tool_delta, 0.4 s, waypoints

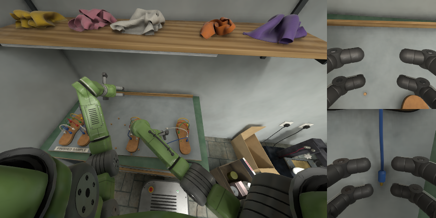R 1 673 258, 43 90 7, 16 0 -99, 22, tips 18 -19 131, 18 19 131, -18 18 131, -18 -18 131. L -296 471 512, 5 71 70, 100 0 -6, 38, tips 18 27 131, 18 -27 131, -18 -27 130, -18 28 131. Base. Camera 728, 0 78 62, 100 0 0

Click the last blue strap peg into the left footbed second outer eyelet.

R501502533497505508500i500500500m500500500r500500500 L500500500500500500501i500499500m500500500r500501500 B500500500
